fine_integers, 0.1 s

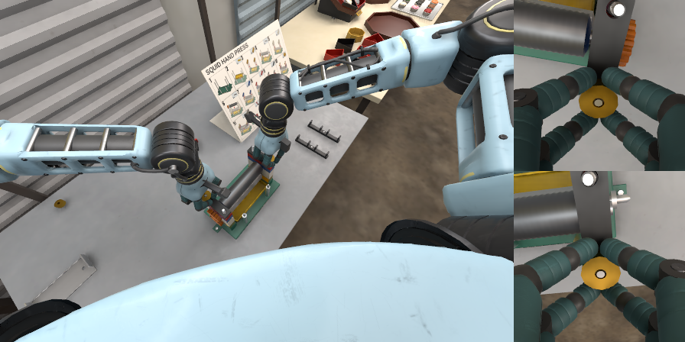R 406 -113 183, 0 0 -100, 56 -83 0, 1, tips 19 -9 130, 19 8 130, -19 9 130, -19 -7 130. L 327 81 183, 0 0 -100, -76 65 0, 3, tips 19 9 130, 19 -10 130, -19 -9 130, -19 9 130. Base. Camera 118 -14 672, 46 -10 -88, -21 -98 0
40570,-11347,18259,-30060,-9124,23,77,1899,-854,13032,1857,843,13020,-1857,859,13037,-1857,-681,12962,32737,8112,18321,-13204,28496,-38,283,1869,922,13038,1857,-981,13042,-1857,-852,13004,-1857,882,13045,0,0,0

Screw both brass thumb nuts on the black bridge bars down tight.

40505,-11281,18213,-30947,-5365,36,2342,1898,-2371,13132,1857,2344,13115,-1857,2375,13139,-1857,-2393,13115,32755,8161,18298,-9612,29913,-34,2561,1867,2434,13146,1857,-2434,13144,-1857,-2411,13108,-1857,2448,13150,4,-1,-1
